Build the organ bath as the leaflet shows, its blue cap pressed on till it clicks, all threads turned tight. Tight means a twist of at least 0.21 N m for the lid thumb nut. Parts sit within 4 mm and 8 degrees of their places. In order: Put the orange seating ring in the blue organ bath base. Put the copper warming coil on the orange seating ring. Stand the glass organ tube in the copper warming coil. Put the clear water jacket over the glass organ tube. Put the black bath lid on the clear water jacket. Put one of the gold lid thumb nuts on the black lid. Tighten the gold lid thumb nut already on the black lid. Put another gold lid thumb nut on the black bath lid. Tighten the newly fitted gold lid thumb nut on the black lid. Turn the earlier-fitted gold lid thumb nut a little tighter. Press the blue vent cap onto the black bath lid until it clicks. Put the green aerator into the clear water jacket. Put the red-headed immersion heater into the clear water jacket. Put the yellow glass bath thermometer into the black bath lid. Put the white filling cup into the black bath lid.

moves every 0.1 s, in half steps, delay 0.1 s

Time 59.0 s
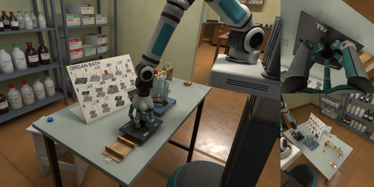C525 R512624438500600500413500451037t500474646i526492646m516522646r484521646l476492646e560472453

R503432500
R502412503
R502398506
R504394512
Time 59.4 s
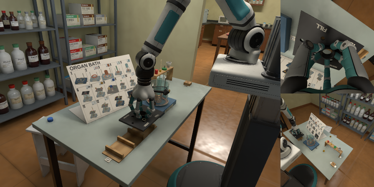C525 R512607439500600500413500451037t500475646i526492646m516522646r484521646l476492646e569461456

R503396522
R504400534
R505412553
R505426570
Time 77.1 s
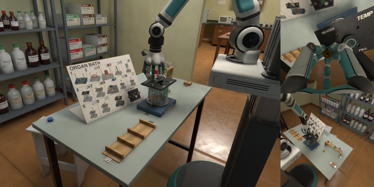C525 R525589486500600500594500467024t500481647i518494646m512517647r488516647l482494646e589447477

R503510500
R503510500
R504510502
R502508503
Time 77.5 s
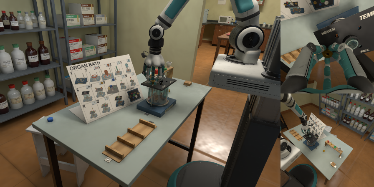C525 R525591486500600500594500467024t500481647i518494646m512517647r488516647l482494646e588448477

R503508500
R503506500
R502502503
R502498503
hold
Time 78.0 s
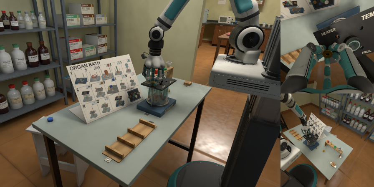C525 R525592485500600500594500467024t500481647i518494646m512517647r488516647l482494646e587448478

hold
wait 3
R502498503500544500500
R502498503500588500500
R502498503500608500500
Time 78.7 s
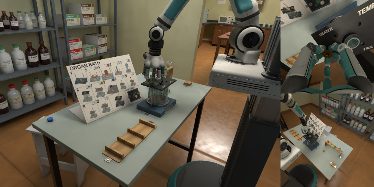C525 R525592486500600500580500440024t500481647i518494646m512517647r488517647l482494646e587448478

R504498502500610500500
R504498502500610500500
R504498502500608500500
R504498502500608500500
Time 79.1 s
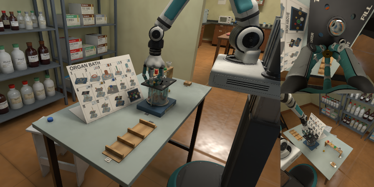C525 R525592486500600500513500401024t500481647i518494646m513517647r489517647l482495646e587448478

R504498502500608500500
R504498502500608500500i486505493m489485491
R504498502500608500500
R504498502500608500500
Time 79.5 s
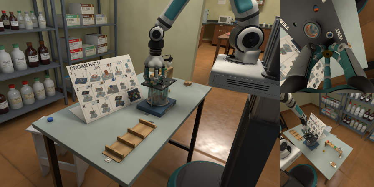C525 R525592486500600500438500422024t500481647i518494647m513517647r489517647l482495646e587448478

R504498502500608500500
R503498500500608500500
R503498500500608500500
R503498500502608499500
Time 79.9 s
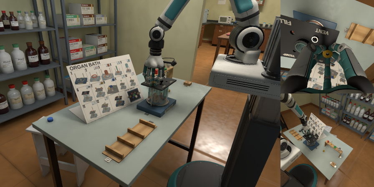C525 R526592486500600500401500490024t500481647i518494647m513517647r489517647l482495646e587448478

R501498502502608499500
R501498502500608500500
R501498502501608502500
R501498502501608502500
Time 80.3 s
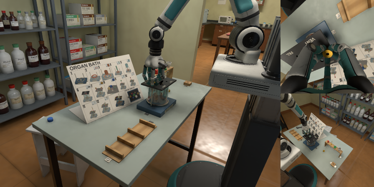C525 R526592485500600500423500564024t500481647i519494647m513517647r489516647l482494646e587448477

R501498502500608500500t501512494i485506491r508486491
R501498502500610500500
R501498502500610500500
R502498503500608500500
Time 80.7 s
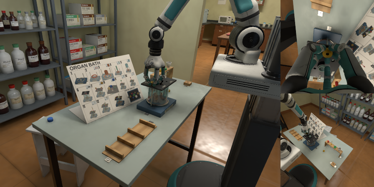C525 R525592485500600500493500600024t500481647i518494647m512517647r488516647l482494647e587448477

R502498503500608500500
R502498503500608500500
R502496503501608502500
R502496503501608502500
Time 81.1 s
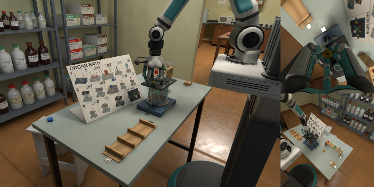C525 R525592485500600500566500575024t500481647i518494647m512517647r488516647l482494647e587448478

R502498503500608500500
R502496503500608500500
R502496503500580500500
R502496503500538500500t501512494i486505492m491485490
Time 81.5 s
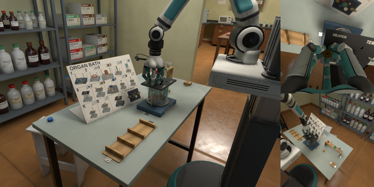C525 R525592485500600500599500512024t500481647i518494646m512517647r488516647l482494647e587448478

hold
hold
R503498500500500500500
hold
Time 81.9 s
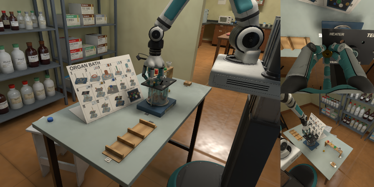C525 R525592485500600500600500507024t500481647i518494646m512517646r488516647l482494647e587449478

hold
hold
hold
R502498503500494500500t501507497i492502496m495491495r506492496l508504496
R502496503500490500500t500501500i499500500m499499500r501499500l501500500
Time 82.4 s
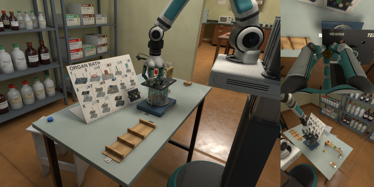C525 R525592485500600500600500509024t500481647i518494646m512517646r488516647l481494647e586449478

R504496502500490500500t500499500i501500500m501500500r500501500l499500500
R504498502500484500500m501500500
R504498502500450500500t500499499i501500499m501500499r500501499l499501499
R504498502500414500500i501499499m501501499l499501499
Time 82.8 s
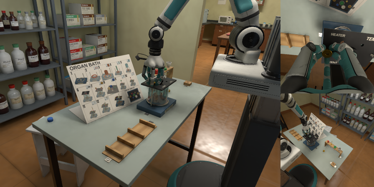C525 R525592486500600500596500528027t500479647i520494647m513518647r486517647l479492647e587448478

R503498500500396500500t500495499i504498499m503504499r498504499l496500499
R503498500500392500500t500494499i505498500m502503500r498504499l496500499
R503498500500392500500t500495500r498504500l497500500
R503498500498392501500t500499500i502499501r500501500l499500500
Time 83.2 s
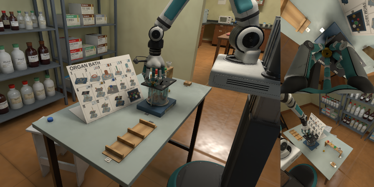C525 R525592486501600500549499587036t500473646i524493646m515521646r485521646l476492646e587448478

R503498500498392501500
R503498500500394500500
R503498500500394500500
R503500500500392500500
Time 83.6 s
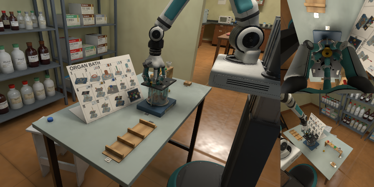C525 R525592485500600500472500596035t500474646i524492647m515521646r485521646l475492647e587448477

R504500502500392500500
R504498502500392500500
R501498502500392500500
R501498502500392500500
